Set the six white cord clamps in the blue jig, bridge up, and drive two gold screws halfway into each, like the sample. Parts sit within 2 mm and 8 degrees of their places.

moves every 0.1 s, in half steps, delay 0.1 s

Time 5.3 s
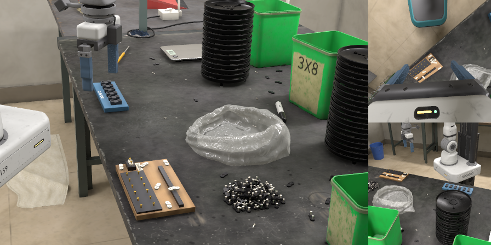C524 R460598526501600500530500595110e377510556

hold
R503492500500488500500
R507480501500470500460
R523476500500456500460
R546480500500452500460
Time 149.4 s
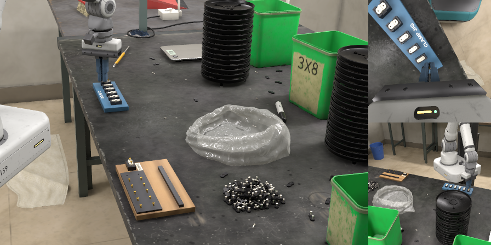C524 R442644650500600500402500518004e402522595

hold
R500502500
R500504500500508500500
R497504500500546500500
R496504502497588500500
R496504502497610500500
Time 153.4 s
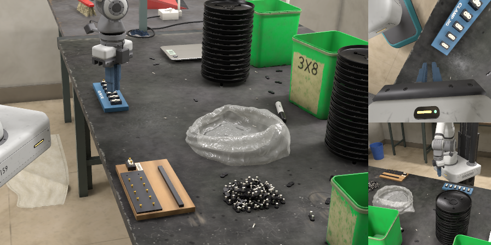C524 R459631591500600501555499583012e393512564

R538500373498496499500
R536502371497496500500
R538504373497494500500
R538506373498494499500
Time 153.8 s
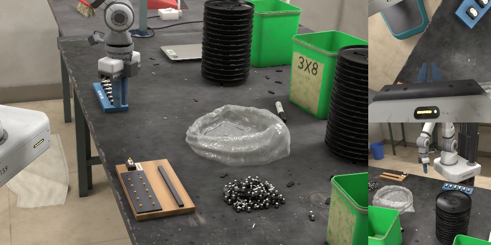C524 R467631564500600501552499585012e396513559

R539506371498494499500
R538508373497494500500
R538512375497494500500
R536514381498494499500
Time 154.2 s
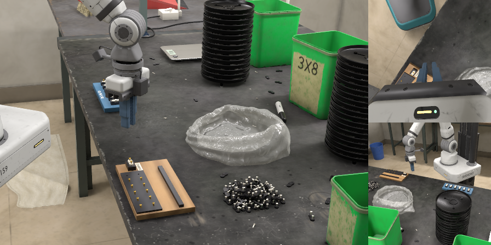C524 R474632538500600501548499587012e404515551

R532516391498494499500
R529518404
R525520418497494500500
R523522432498494499500
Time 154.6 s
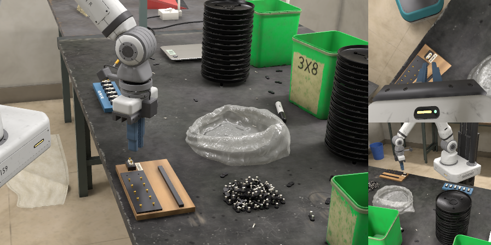C524 R480636517500600500545500589012e413519542

R517524445500494500500
R513524460500494500500
R508520476
R503516490498498499500
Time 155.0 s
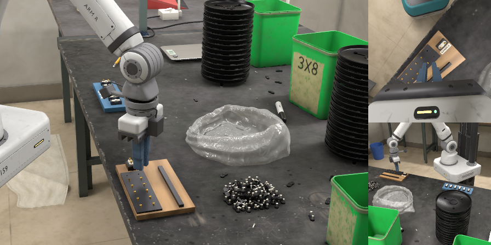C524 R483641508500600501542499591012e418523537

hold
hold
R500500500
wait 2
R500506500
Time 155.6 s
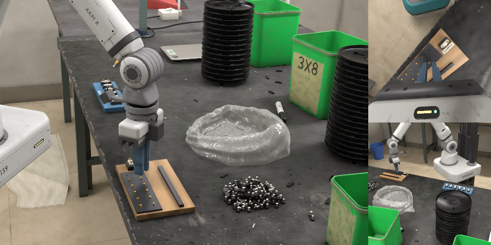C524 R483642508500600500541500591012e419523537

R500514500
R500516500
R500512500
R500510500
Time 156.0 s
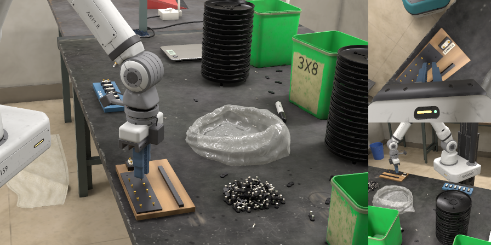C524 R483645508500600500541500591012e420524536

R500508500
hold
R498502499500500500497
hold
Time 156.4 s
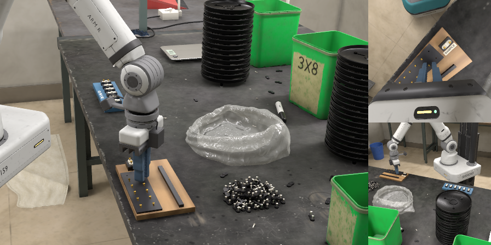C524 R483646508500600500541500591012e421524536

hold
hold
R500500500500500500497
hold
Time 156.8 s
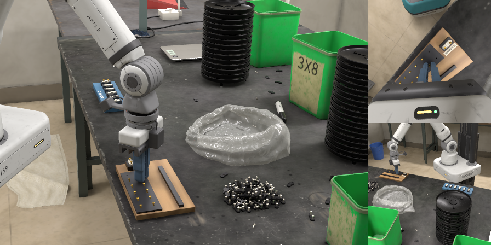C524 R483646508500600500541500591005e421525536

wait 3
R500500500500500500509
hold
hold
R500500500500500500509
R500500500500500500509
R500500500500500500509
R500500500500500500509
R500500500500500500509
R500498500500500500505
R500484500
R499470504500494500500
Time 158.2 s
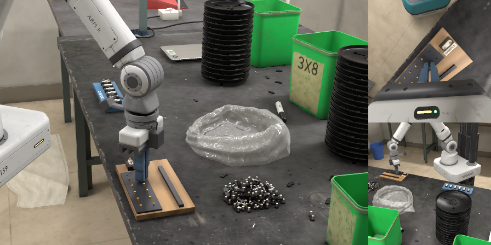C524 R483645508500600500541500591004e420524536

R494456521500462500500
R490450543500428500500
R482450572500410500500
R474456599500408500500
